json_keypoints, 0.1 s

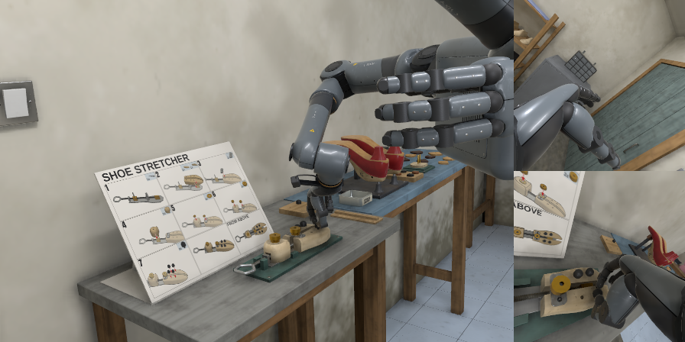R 367 -270 55, -1 -4 -100, 7 -100 4, 5, tips 16 30 107, 25 58 109, 6 45 63, -14 43 57. L 375 424 430, 88 -48 -5, -48 -88 1, 96, tips 17 13 122, 29 -106 123, 6 -107 125, -18 -107 121. Base. Camera 532 894 465, -1 -98 -22, -100 3 -6
{"right": {"points": [368.1, -265.0, 174.5, 365.7, -257.2, 54.2, 367.4, -281.8, 55.1], "thumb": [16.5, 30.2, 107.2], "index": [24.9, 57.9, 109.1], "middle": [5.6, 44.9, 63.3], "ring": [-13.6, 42.9, 56.7]}, "left": {"points": [269.5, 481.9, 436.3, 346.9, 373.5, 430.6, 402.5, 475.3, 429.2], "thumb": [16.9, 12.6, 122.0], "index": [29.1, -106.0, 123.5], "middle": [5.6, -106.9, 124.6], "ring": [-18.0, -107.0, 121.0]}, "base": [0.0, 0.0, 0.000]}

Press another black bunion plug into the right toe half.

{"right": {"points": [368.1, -265.2, 169.6, 365.6, -259.7, 49.3, 367.0, -279.6, 50.0], "thumb": [18.1, 38.5, 104.3], "index": [23.9, 49.4, 104.6], "middle": [5.6, 44.6, 63.9], "ring": [-13.4, 42.4, 56.6]}, "left": {"points": [270.1, 481.5, 436.4, 347.5, 373.2, 430.6, 403.0, 475.0, 429.2]}, "base": [0.1, 0.0, 0.000]}
